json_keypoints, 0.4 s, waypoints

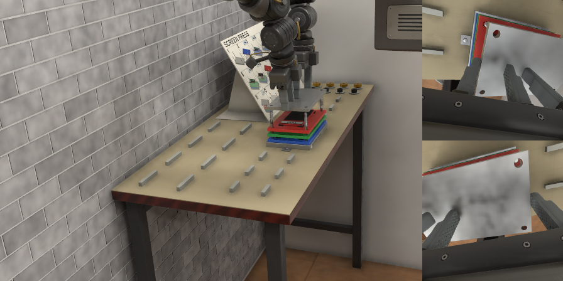R 428 -58 132, 0 5 -100, 18 -98 -5, 110. L 411 66 133, 6 -27 -96, 17 -95 28, 37. Base. Camera -280 1343 569, 57 -75 -35, -81 -58 -9
{"right": {"points": [427.7, -64.8, 252.1, 416.2, 5.7, 135.8, 439.6, -122.0, 128.8]}, "left": {"points": [403.8, 97.8, 248.2, 416.0, 38.4, 140.8, 406.2, 92.7, 125.0]}, "base": [0.0, 0.0, 0.000]}

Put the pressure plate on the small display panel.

{"right": {"points": [426.3, -60.4, 247.4, 414.6, 12.9, 133.0, 439.1, -113.9, 122.7]}, "left": {"points": [403.9, 92.5, 243.3, 417.2, 31.9, 137.0, 407.5, 83.1, 120.7]}}
